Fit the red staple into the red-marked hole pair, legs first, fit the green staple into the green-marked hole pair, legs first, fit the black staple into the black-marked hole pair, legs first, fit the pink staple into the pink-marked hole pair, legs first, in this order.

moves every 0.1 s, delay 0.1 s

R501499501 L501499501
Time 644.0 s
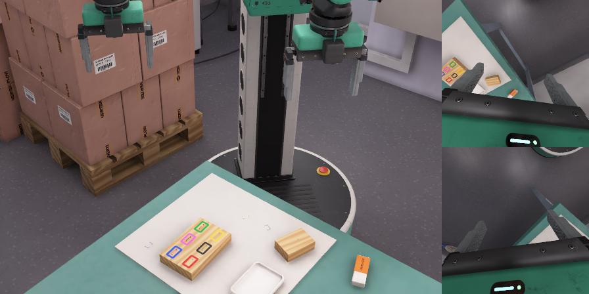C538 R445641496500600501599499515110e391549562 L542636465500600500599500515110e627584504

hold
R499499500499502500500
R496499498499506499500e496507502
R493499495498509498500e493513503
R490500492498513497500e490517505
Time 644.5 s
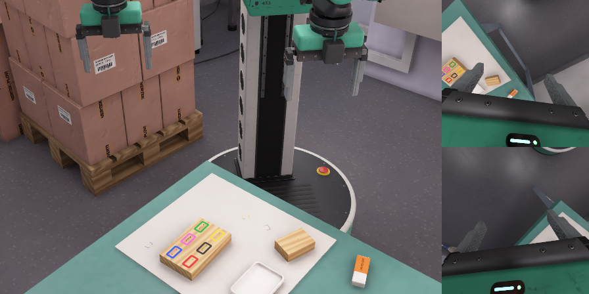C538 R444641495502600500600498509110e390550563 L542636465500600500599500515110e627584504

R488500489498516496500e489521505
R487502488498520495500e488526505
R486503486498522494500e487531505
R485506484498525492500e487535505
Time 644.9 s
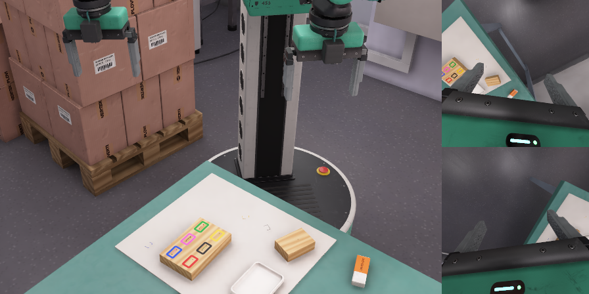C538 R439642489508600496598492484110e386559566 L542636465500600500599500515110e627584504

R485508483499527491500e487541503
R487511481500529491500e488547499
R490514478502529490500e490551494
R494518476503530489500e493554489
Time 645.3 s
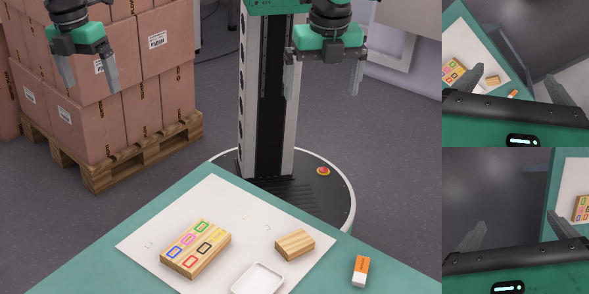C538 R433646481518598491583480448110e380574568 L542636465500600500599500515110e627584504

R499520474505530489500e496554483
R505521471506529489500e501554476
R512522468508528489500e505553470
R519521466509527490500e511549463
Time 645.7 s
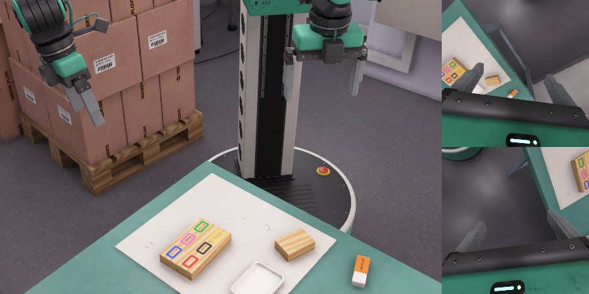C538 R433654471528595490554476420110e379596561 L542636465500600500599500515110e627584504

R527518463510526491500e516545457
R533516462511525493500e520538454
R539512461511523494500e525531449
R543508462511521496500e528522448
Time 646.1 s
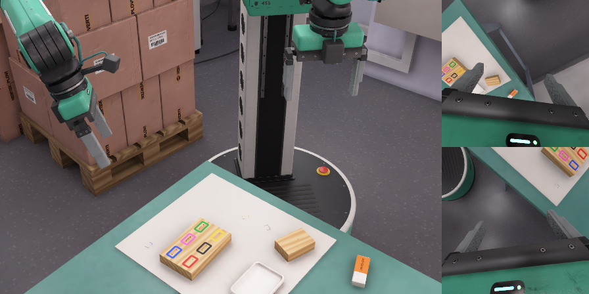C538 R446663453537593493513487402110e385614545 L542636465501600500599499515110e627584504

R546503463511520499500e531514448
R547498467510518501500e533506448
R545495472510517504500e533498452
R540494478509516507500e532493457
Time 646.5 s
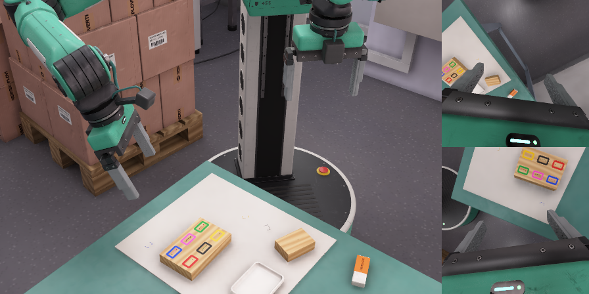C538 R465665439536593498486503401110e398620524 L542636465500600500599499515110e627584504

R534492482508515509500e531488461
R529491486506513510500e529484465
R525488488505513511500e527482470
R521487490503512511500e526482473
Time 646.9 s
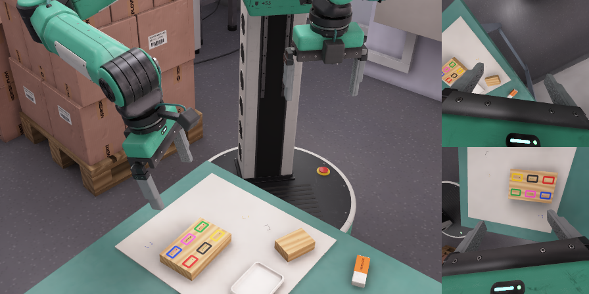C538 R479662431523597502465510407110e411615508 L542636465501600500599499515110e627583504

R517486491502511511500e524482477
R514486492500510510500e521483481
R511487493500509509500e519483484
R508488494499507507500e516486487
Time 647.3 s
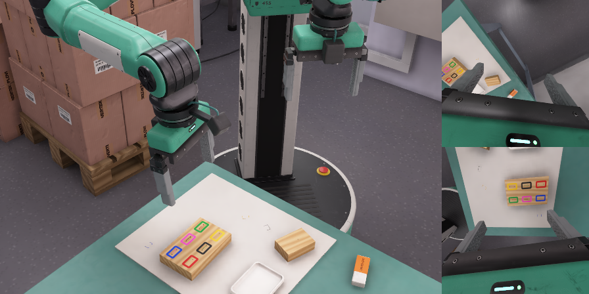C538 R485657428509600502451506413110e420607499 L542636465500600500599500515110e627583504

R506490496499506506500e513489490
R504493498499504504500e510494493
R503495499500502502500e507495495
Re504499498
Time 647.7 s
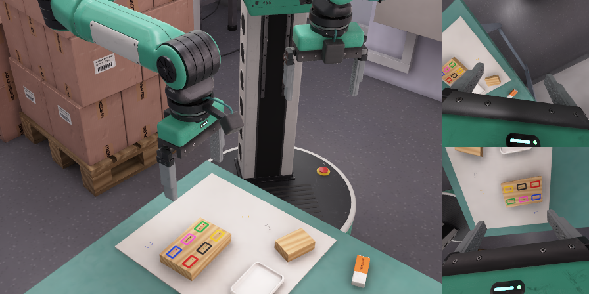C538 R488653425500600500443500418110e425602496 L542636465500600500599500515110e627583504

hold
hold
hold
hold
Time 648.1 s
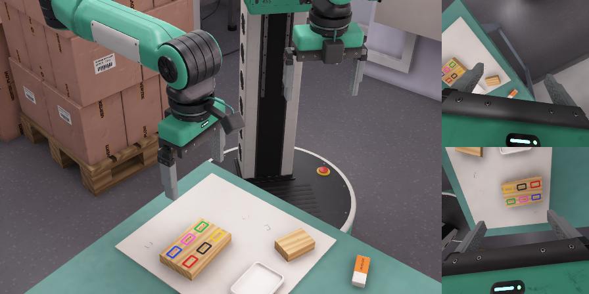C538 R488653425500600500442501418110e425602496 L542636465501600500599499515110e627583504

hold
R501498502
R502497503
hold
hold
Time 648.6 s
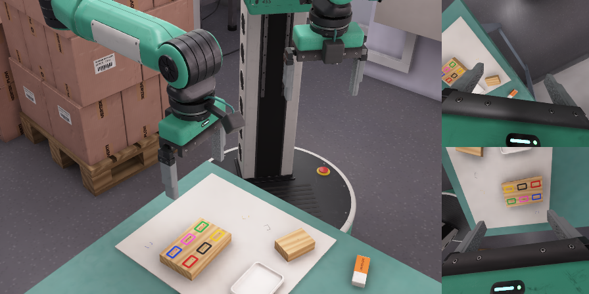C538 R488653426500600500442501418110e425602496 L542636465500600500599500515110e627583504

hold
R500506503500500500460
R500515505500500500460
R500525506500500501460
R501531507499500501460
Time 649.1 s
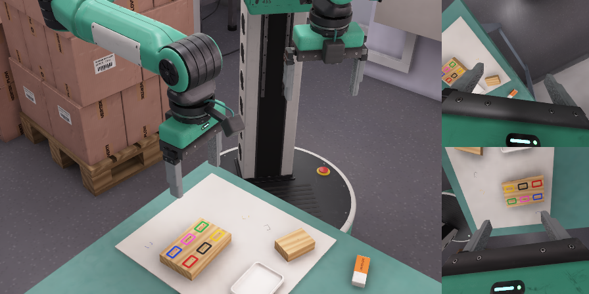C538 R488656426500600501442501418078e425603496 L542636465500600500599500515110e627583504

R501535507499500500460
R501535506500500500476
R501536505
R501535504
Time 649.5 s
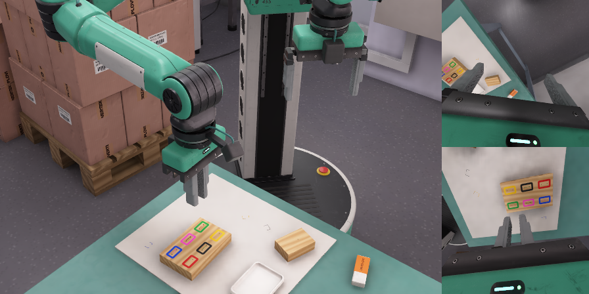C538 R488670429500600500442500418015e424609497 L542636465500600500599500515110e627583504

R501527503
R501520502
R500509501
hold
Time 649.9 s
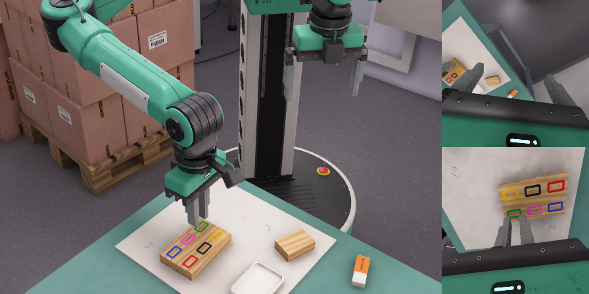C538 R488682430499600501442500418015e425614498 L542636465500600500599500515110e627583504

hold
R501499501
R501499501
hold
R501499501
R502501501
R502502502
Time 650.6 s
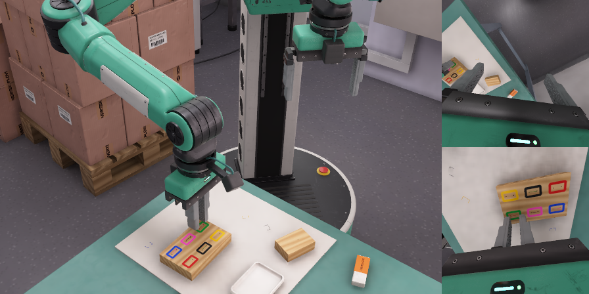C538 R488684430499600500442500418015e425615498 L542636465500600500599500515110e627583504

R502502502
R501501501
R501501501
hold
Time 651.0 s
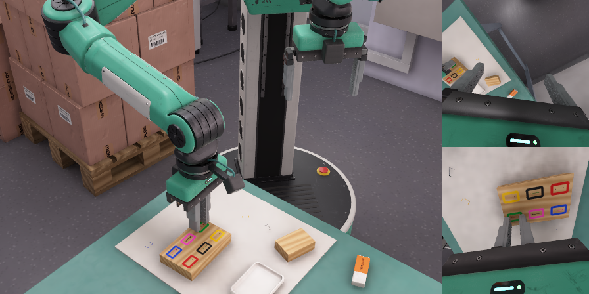C538 R488685430499600500443500418015e425615498 L542636465500600500599500515110e627583504

hold
hold
hold
R501499501500500500495
hold
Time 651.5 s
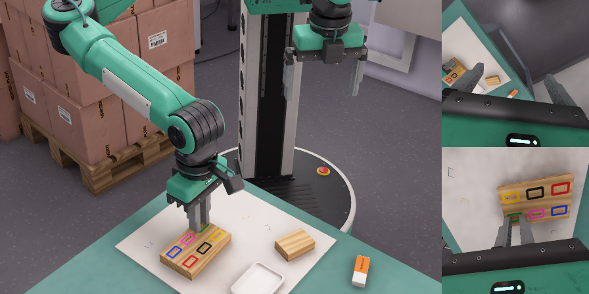C538 R488685430499600500443500418012e425616498 L542636465500600500599500515110e627583504

hold
R500498501
R500497501
R500495501
R501494501
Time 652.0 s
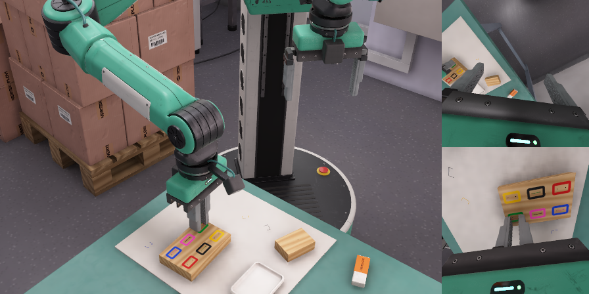C538 R488685430500600501443500418012e425616498 L542636465500600500599500515110e627583504

R501493501
R501492499
R499492491
R497493480
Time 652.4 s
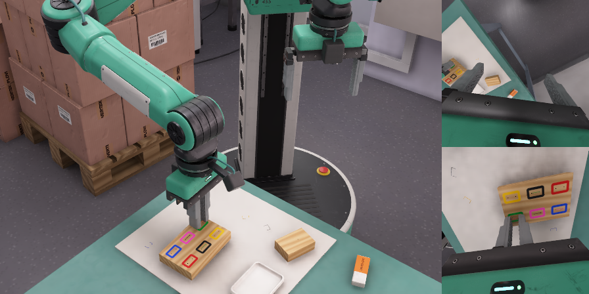C538 R488683430499600501443500418013e425615498 L542636465500600500599500515110e627583504

R494496467
R492498459
R493501463
R495502472
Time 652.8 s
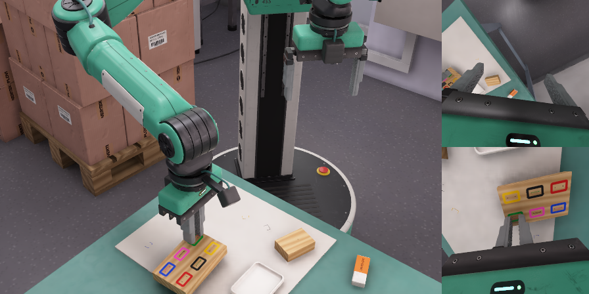C538 R486682417500600501443501418013e433614493 L542636465501600500599499515110e627583504

R498501486
R499500496
hold
R500499501
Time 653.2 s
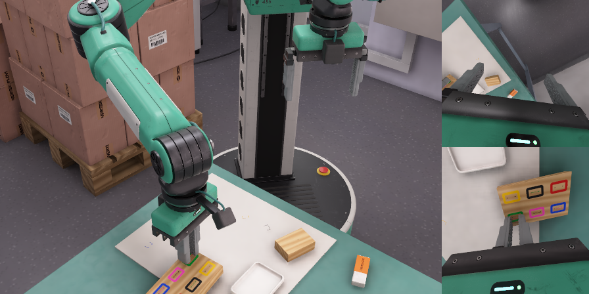C538 R485683409500600501443501418012e440614490 L542636465500600500599500515110e627583504

hold
hold
hold
hold
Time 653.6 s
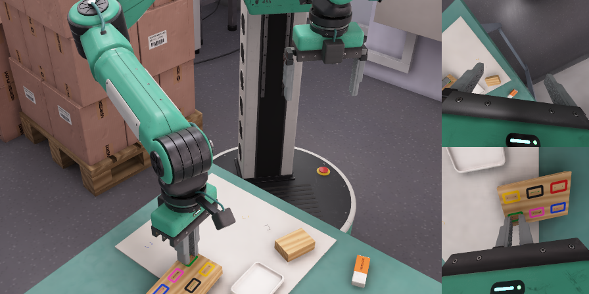C538 R484683409499600501443500418012e440614490 L542636465500600500599500515110e627583504

Le499491501
Le497476503
L500498502e494466505
Le492462507
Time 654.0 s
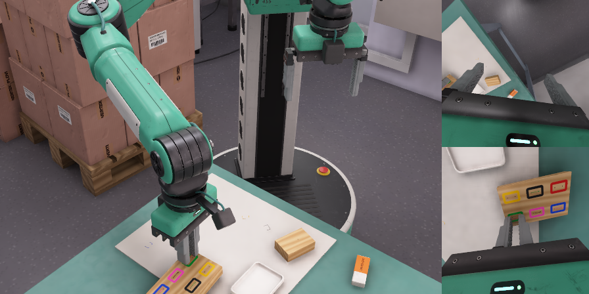C538 R485683409499600501443500418012e440614490 L542636465501600500599499515110e626578505

Le490463508
Le488464509
Le486465510
R501498503 L500500501500498502478e489475508
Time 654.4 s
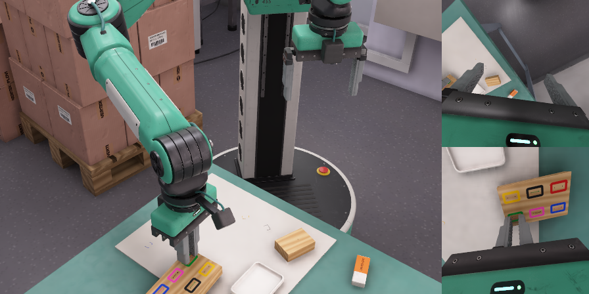C538 R484683409499600501443500418012e440614490 L542636465501600500599499515110e623562508

R502497508 L499502502501495504500e497492503
R503497513 L496506502502492506500
R505497517 L493509500502488509500
R505498520 L491511499502485511500
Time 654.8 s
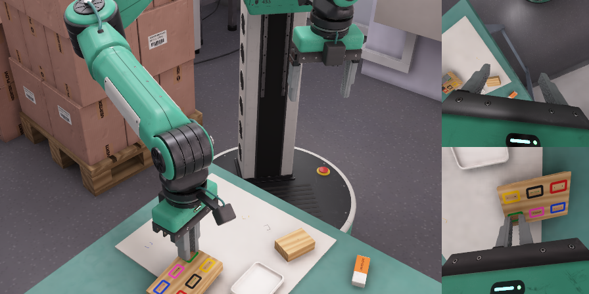C538 R485683412499600501442500418012e437614491 L540638466496600501598504521088e621556510

R505498521 L490511498503484512500
R505498521 L489510498503485511500
R504498521 L489510498503485511500
R504499521499500500500 L489511498503485512500
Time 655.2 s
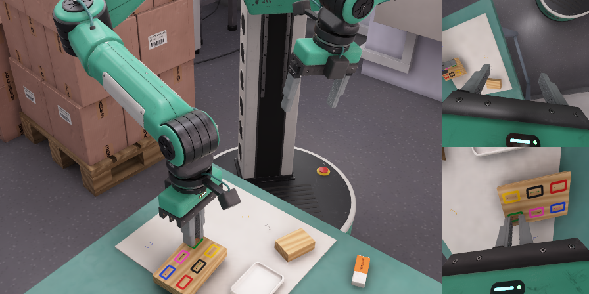C538 R486683419499600500442500418012e431615494 L537642464481598502590516540088e625562509

R505499522 L489511497503485512500
R505499519 L489510496502485511500
R504499515500500499500 L489510496502485511500
R502500510 L489510496503484512500e505512498
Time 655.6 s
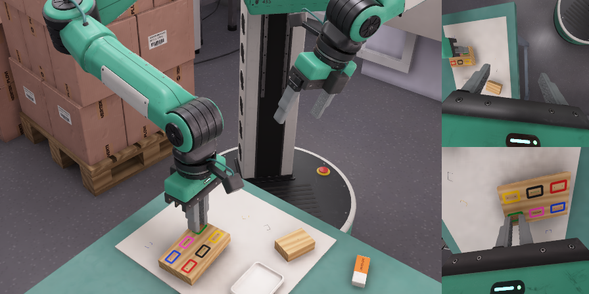C538 R488683428499600499443499418012e426615497 L531647462464593500574529561088e628568508

R501501505 L489511496503485512500
R501502502 L489510495502485511500
R501502501 L489510494502485511500
R501501501 L488510493503484512500
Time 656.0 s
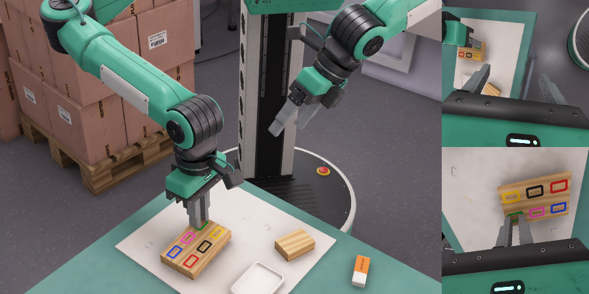C538 R488684430500600499443500418013e424615499 L526652460450586493553537577088e630572507

R501501501 L488511494503484512500
R501501501 L488510493503485511500
L488510493502485511500
R500500501 L488510492502485512500
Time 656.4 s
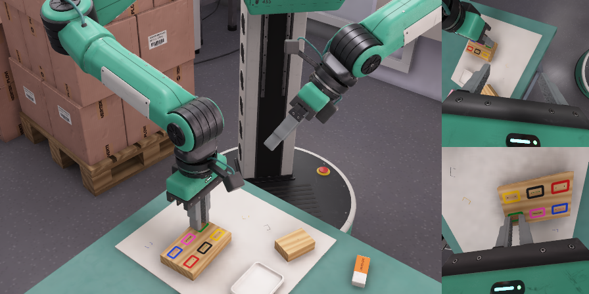C538 R488685430500600499443500418013e424616498 L521657456439577484527540587088e629575506

L488509492503485512500
L488510491503485511500
L487510491503484511500
L487510491502484511500e456482498
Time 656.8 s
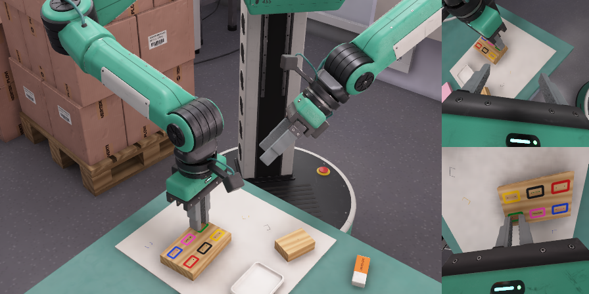C538 R488685430500600500443500418012e424616498 L516662452432567472501539592088e623574505

L488510490502485511500e458489499
L489510488502484511500e460499498
L488509488503485511500e470508497
L488510489503484511500e481519495
